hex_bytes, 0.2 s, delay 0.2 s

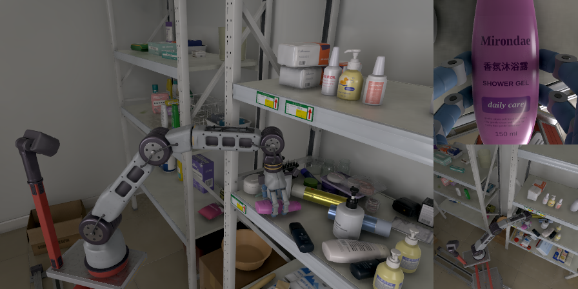R 203 599 884, 11 99 0, 20 -3 -98, 48, tips 18 -32 146, 18 32 146, -18 32 146, -18 -33 146. Base. Camera 627, 0 38 93, 100 0 0

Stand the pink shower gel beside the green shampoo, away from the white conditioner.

73F7CC74E8A392B7B3BBD800800800800800800800800800800800800800800800
